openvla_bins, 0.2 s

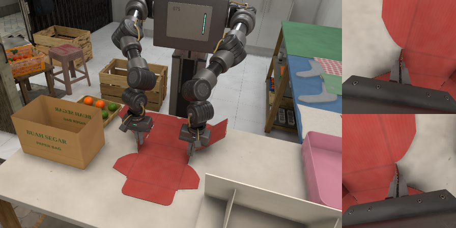R -129 111 1096, 2 80 61, -97 -14 22, 2. L 79 152 1059, -11 76 64, -96 -25 14, 2. Base. Camera 1533, 6 -82 -57

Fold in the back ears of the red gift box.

127 126 129 119 126 130 10 129 126 130 119 127 129 0 128 128 128
